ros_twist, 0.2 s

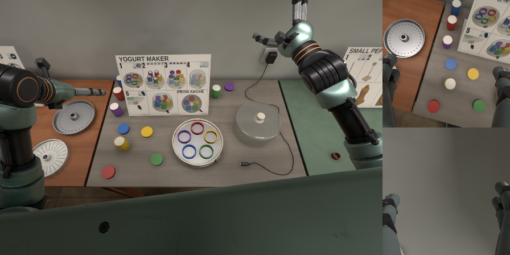R 608 -308 494, 97 22 9, -1 -35 94, 126, tips 0 -75 146, 12 74 147, -12 74 147. L 493 310 347, 54 6 -84, 10 -99 0, 126, tips 0 75 145, 12 -74 147, -12 -74 147. Base. Camera 117 -8 778, 46 -6 -88, -12 -99 0

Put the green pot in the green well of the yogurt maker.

right_twist: {linear: {x: 0.012, y: 0.043, z: -0.102}, angular: {x: 1.03, y: 0.90, z: 0.03}}
right_gripper: {position: 0.126}
right_thumb: {thumb_x: 0.000, thumb_y: 0.000, thumb_z: 0.000}
right_index: {index_x: 0.000, index_y: 0.000, index_z: 0.000}
right_middle: {middle_x: 0.000, middle_y: 0.000, middle_z: 0.000}
left_twist: {linear: {x: 0.000, y: 0.000, z: 0.000}, angular: {x: 0.00, y: 0.00, z: 0.00}}
left_gripper: {position: 0.126}
left_thumb: {thumb_x: 0.000, thumb_y: 0.000, thumb_z: 0.000}
left_index: {index_x: 0.000, index_y: 0.000, index_z: 0.000}
left_middle: {middle_x: 0.000, middle_y: 0.000, middle_z: 0.000}
cmd_vel: {linear: {x: 0.000, y: 0.000}, angular: {z: 0.00}}
